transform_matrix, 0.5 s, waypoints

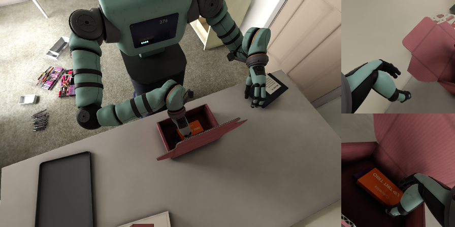R 503 -23 852, 0 -1 -100, 100 2 0, 49, tips 12 7 105, 18 68 105, 3 69 105. L 515 213 1000, 51 -19 -84, -79 29 -54, 48, tips 13 -9 104, 18 -70 106, 3 -70 105. Base. Camera 656 -141 1473, -38 15 -91, 36 93 0
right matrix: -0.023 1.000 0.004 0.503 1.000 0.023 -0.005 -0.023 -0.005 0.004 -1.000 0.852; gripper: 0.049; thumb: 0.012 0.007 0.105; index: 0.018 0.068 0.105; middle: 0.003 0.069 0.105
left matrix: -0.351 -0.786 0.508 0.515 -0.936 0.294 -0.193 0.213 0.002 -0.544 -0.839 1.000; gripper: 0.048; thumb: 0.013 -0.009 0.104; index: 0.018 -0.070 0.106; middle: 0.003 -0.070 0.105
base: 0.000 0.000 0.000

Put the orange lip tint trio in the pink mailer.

right matrix: -0.026 1.000 0.004 0.503 1.000 0.026 -0.004 -0.025 -0.004 0.004 -1.000 0.846; gripper: 0.034; thumb: 0.013 0.021 0.104; index: 0.017 0.058 0.104; middle: 0.003 0.064 0.104
left matrix: -0.355 -0.786 0.507 0.515 -0.935 0.299 -0.191 0.213 -0.002 -0.542 -0.841 1.000; middle: 0.003 -0.069 0.105
